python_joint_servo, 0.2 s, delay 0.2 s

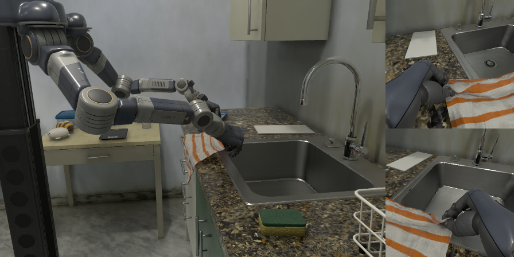R joints 48 60 -89 66 86 -30 17, 638 -165 966, 5 57 -82, 100 0 6, 0, tips 16 43 124, 23 51 126, 7 49 126, -13 47 122, -28 49 109. L joints 40 48 -67 65 67 -42 16, 643 136 966, 4 -57 -82, -100 1 -5, 0, tips 13 -48 124, 22 -52 126, 2 -53 128, -12 -47 122, -28 -49 109. Torso joints 698. Base. Camera 380 -1194 1334, 12 95 -27, 99 -13 -1
right.servo_j([0.833, 1.052, -1.556, 1.149, 1.499, -0.523, 0.289])
right.gripper.move(0.000)
right.move_thumb(0.016, 0.043, 0.124)
right.move_index(0.023, 0.051, 0.126)
right.move_middle(0.007, 0.049, 0.126)
right.move_ring(-0.013, 0.047, 0.122)
right.move_little(-0.028, 0.049, 0.109)
left.servo_j([0.705, 0.844, -1.176, 1.137, 1.167, -0.724, 0.287])
left.gripper.move(0.000)
left.move_thumb(0.013, -0.048, 0.124)
left.move_index(0.022, -0.052, 0.126)
left.move_middle(0.002, -0.053, 0.128)
left.move_ring(-0.012, -0.047, 0.122)
left.move_little(-0.028, -0.049, 0.109)
torso.move(0.698)
base.move(0.000, 0.000, 0.000)

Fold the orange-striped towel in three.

right.servo_j([0.780, 1.044, -1.508, 1.073, 1.531, -0.508, 0.220])
right.gripper.move(0.001)
right.move_thumb(0.020, 0.074, 0.107)
right.move_index(0.018, 0.029, 0.115)
right.move_middle(0.005, 0.039, 0.120)
left.servo_j([0.639, 0.874, -1.134, 1.044, 1.222, -0.683, 0.213])
left.move_thumb(0.020, -0.081, 0.105)
left.move_index(0.019, -0.029, 0.115)
left.move_middle(0.005, -0.039, 0.120)
